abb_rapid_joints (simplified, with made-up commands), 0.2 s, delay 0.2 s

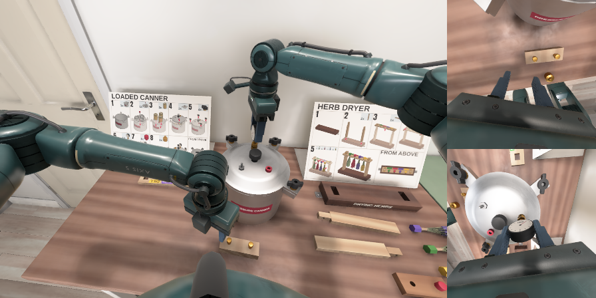R joints 98 25 -94 74 98 -92 -42, 548 -127 253, 0 0 -100, 100 1 0, 48. L joints 88 18 -102 116 -97 80 -114, 319 10 128, -1 0 -100, -56 -83 0, 45. Torso joints 482. Base. Camera 114 -4 568, 75 -4 -65, -6 -100 0
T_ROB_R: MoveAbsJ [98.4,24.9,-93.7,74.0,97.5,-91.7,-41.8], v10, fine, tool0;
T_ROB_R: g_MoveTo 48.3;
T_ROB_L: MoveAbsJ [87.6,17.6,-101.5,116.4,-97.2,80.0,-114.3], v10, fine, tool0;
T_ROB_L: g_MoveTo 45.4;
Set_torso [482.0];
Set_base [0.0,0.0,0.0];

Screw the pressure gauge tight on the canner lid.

T_ROB_R: MoveAbsJ [99.9,24.9,-96.2,74.3,99.2,-90.3,13.7], v50, fine, tool0;
T_ROB_R: g_MoveTo 38.9;
T_ROB_L: MoveAbsJ [87.6,17.5,-101.5,116.4,-97.1,80.0,-114.3], v10, fine, tool0;
Set_base [-0.1,-0.2,0.0];
